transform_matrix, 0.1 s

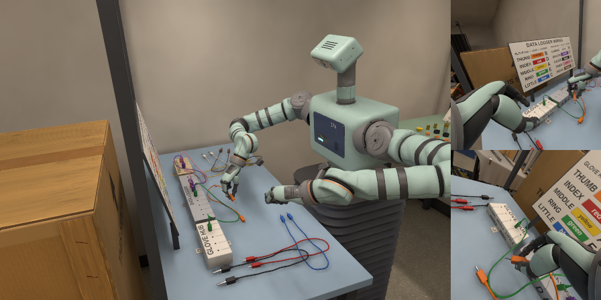R 485 -27 930, -2 7 -100, 96 29 0, 1, tips 14 31 104, 17 49 105, 5 38 52. L 439 243 1057, 1 -64 -77, -95 25 -21, 14, tips 13 -20 104, 13 -58 105, 5 -36 62. Base. Camera 768 889 1535, -26 -88 -40, -95 30 -5
right matrix: -0.293 0.956 -0.017 0.485 0.953 0.293 0.071 -0.027 0.073 0.004 -0.997 0.930; gripper: 0.001; thumb: 0.014 0.031 0.104; index: 0.017 0.049 0.105; middle: 0.005 0.038 0.052
left matrix: -0.326 -0.945 0.006 0.439 -0.731 0.248 -0.635 0.243 0.599 -0.211 -0.772 1.057; gripper: 0.014; thumb: 0.013 -0.020 0.104; index: 0.013 -0.058 0.105; middle: 0.005 -0.036 0.062
base: 0.000 0.000 0.000

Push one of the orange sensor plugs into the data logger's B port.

right matrix: -0.460 0.886 0.059 0.500 0.880 0.464 -0.104 -0.038 -0.120 0.004 -0.993 0.931; gripper: 0.000; thumb: 0.015 0.043 0.099; index: 0.016 0.036 0.100
left matrix: -0.326 -0.945 0.007 0.439 -0.731 0.248 -0.635 0.243 0.599 -0.212 -0.772 1.057
